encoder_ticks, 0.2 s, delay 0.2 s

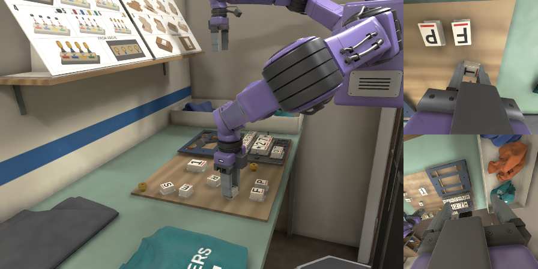R joints 126 28 59 66 -19 -114 67, 596 -215 399, 0 0 -100, 0 -100 0, 94. L joints 72 74 75 122 -91 -78 -114, 371 290 35, 0 0 -100, 17 99 0, 33. Torso joints 793. Base. Camera 118 952 452, 43 -84 -33, -90 -44 -5
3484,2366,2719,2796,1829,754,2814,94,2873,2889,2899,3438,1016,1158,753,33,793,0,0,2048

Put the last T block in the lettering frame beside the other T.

3483,2366,2719,2796,1829,754,2814,94,2931,2923,2916,3492,1091,1085,786,24,793,0,0,2048
